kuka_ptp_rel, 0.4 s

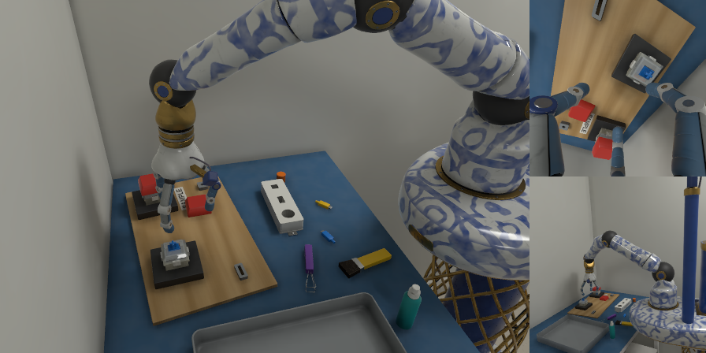R joints 5 54 -31 76 32 55 -32, 593 -222 104, 5 -1 -100, 98 -18 5, 90, tips 0 -53 146, 46 27 147, -46 27 146. Torso joints 593. Base. Camera 727 391 601, -38 -73 -57, -89 45 1

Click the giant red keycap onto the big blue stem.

PTP_REL {A1 9.03, A2 2.12, A3 1.02, A4 -0.83, A5 -0.73, A6 0.13, A7 -7.28}
GRIP(90.7)
